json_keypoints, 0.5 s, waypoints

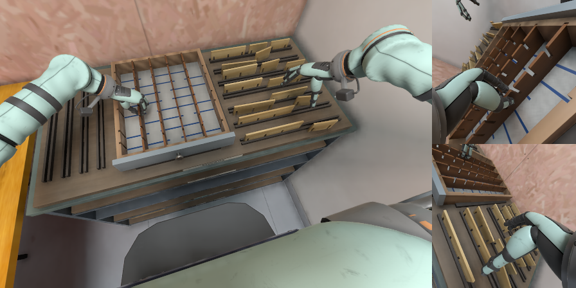R 403 -348 191, 0 0 -100, 91 42 0, 81, tips 13 -10 103, 18 89 104, 3 90 105. L 544 100 70, 6 -2 -100, 7 100 -2, 0, tips 14 -31 104, 19 -44 105, 1 -43 105. Base. Camera 124 -21 587, 42 -15 -89, -27 -96 3
{"right": {"points": [402.9, -347.9, 310.9, 356.9, -369.1, 191.0, 448.3, -327.0, 190.8], "thumb": [12.6, -10.3, 103.3], "index": [17.8, 89.0, 104.3], "middle": [3.4, 89.5, 105.3]}, "left": {"points": [537.1, 102.4, 189.6, 544.9, 109.8, 69.7, 543.6, 89.8, 70.0], "thumb": [13.8, -31.2, 103.8], "index": [18.7, -43.8, 104.6], "middle": [1.3, -43.2, 104.8]}, "base": [0.0, 0.0, 0.000]}

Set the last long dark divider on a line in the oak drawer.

{"right": {"points": [460.0, -383.3, 298.5, 428.0, -394.1, 178.5, 491.9, -372.3, 178.5], "thumb": [12.8, 10.6, 104.6], "index": [17.7, 68.1, 105.6], "middle": [3.4, 68.1, 105.3]}, "left": {"points": [536.9, 102.3, 198.1, 544.8, 112.3, 78.1, 543.1, 87.2, 78.5], "thumb": [13.7, -28.2, 103.7], "index": [18.8, -47.0, 104.7], "middle": [1.2, -46.2, 104.7]}, "base": [0.2, 0.1, 0.000]}
